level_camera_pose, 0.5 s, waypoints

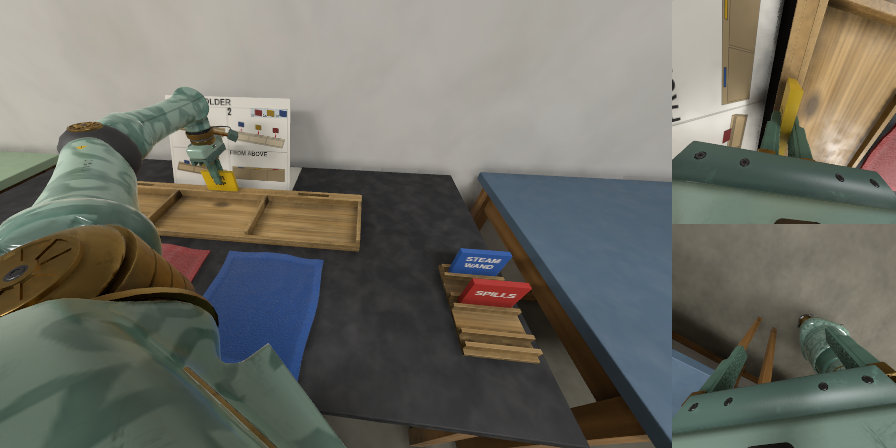R 465 278 -311, -1 100 -1, -69 -1 -73, 110. L -371 381 621, 1 100 0, -10 0 -100, 11. Base. Head 45 43. Camera 457, 0 68 73, 100 0 0
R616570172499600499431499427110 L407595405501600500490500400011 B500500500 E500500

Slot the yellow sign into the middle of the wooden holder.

R616569172499600500431499427110 L407598405501600499490499400000 B499500500 E499500
